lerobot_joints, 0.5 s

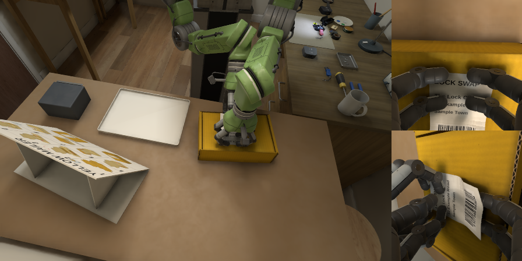R joints -36 -12 29 107 121 111 -5, 500 -19 101, 63 -3 -78, -77 4 -63, 44, tips 18 -30 146, 18 31 146, -18 33 144, -18 -29 146. L joints -24 19 57 23 138 122 -111, 569 -23 71, 0 -1 -100, -4 -100 1, 18, tips 18 18 131, 18 -17 130, -18 -18 131, -18 18 131. Torso joints 708. Base. Camera 920 -183 642, -56 6 -82, 3 100 6
{"right_j1.pos": -35.6, "right_j2.pos": -12.3, "right_j3.pos": 28.6, "right_j4.pos": 107.3, "right_j5.pos": 120.9, "right_j6.pos": 110.7, "right_j7.pos": -4.6, "right_grip.pos": 35, "right_thumb_x.pos": 18.2, "right_thumb_y.pos": -29.6, "right_thumb_z.pos": 146.4, "right_index_x.pos": 18.4, "right_index_y.pos": 30.6, "right_index_z.pos": 146.1, "right_middle_x.pos": -18.4, "right_middle_y.pos": 33.1, "right_middle_z.pos": 144.4, "right_ring_x.pos": -18.4, "right_ring_y.pos": -29.4, "right_ring_z.pos": 146.3, "left_j1.pos": -24.2, "left_j2.pos": 18.8, "left_j3.pos": 57.5, "left_j4.pos": 22.9, "left_j5.pos": 137.9, "left_j6.pos": 122.4, "left_j7.pos": -110.6, "left_grip.pos": 15, "left_thumb_x.pos": 18.4, "left_thumb_y.pos": 17.8, "left_thumb_z.pos": 130.5, "left_index_x.pos": 18.4, "left_index_y.pos": -16.6, "left_index_z.pos": 130.3, "left_middle_x.pos": -18.4, "left_middle_y.pos": -18.2, "left_middle_z.pos": 130.9, "left_ring_x.pos": -18.4, "left_ring_y.pos": 18.2, "left_ring_z.pos": 131.1, "t1.pos": 707.9, "forward.pos": 0.0, "left.pos": 0.0, "turn_left.pos": 0.0}

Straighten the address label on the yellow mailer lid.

{"right_j1.pos": -36.7, "right_j2.pos": -13.8, "right_j3.pos": 30.0, "right_j4.pos": 108.9, "right_j5.pos": 119.2, "right_j6.pos": 113.4, "right_j7.pos": -5.9, "right_grip.pos": 38, "right_thumb_x.pos": 18.2, "right_thumb_y.pos": -30.1, "right_thumb_z.pos": 146.3, "right_index_x.pos": 18.4, "right_index_y.pos": 33.4, "right_index_z.pos": 146.7, "right_middle_x.pos": -18.4, "right_middle_y.pos": 39.7, "right_middle_z.pos": 145.6, "right_ring_x.pos": -18.4, "right_ring_y.pos": -30.1, "right_ring_z.pos": 146.2, "left_j1.pos": -24.1, "left_j2.pos": 18.9, "left_j3.pos": 56.8, "left_j4.pos": 22.8, "left_j5.pos": 138.2, "left_j6.pos": 122.0, "left_j7.pos": -110.5, "left_grip.pos": 18, "left_thumb_x.pos": 18.4, "left_thumb_y.pos": 18.7, "left_thumb_z.pos": 131.4, "left_index_x.pos": 18.4, "left_index_y.pos": -19.7, "left_index_z.pos": 132.4, "left_middle_x.pos": -18.4, "left_middle_y.pos": -19.5, "left_middle_z.pos": 132.9, "left_ring_x.pos": -18.4, "left_ring_y.pos": 19.3, "left_ring_z.pos": 131.7, "t1.pos": 707.5, "forward.pos": -0.1, "left.pos": 0.1, "turn_left.pos": 0.0}
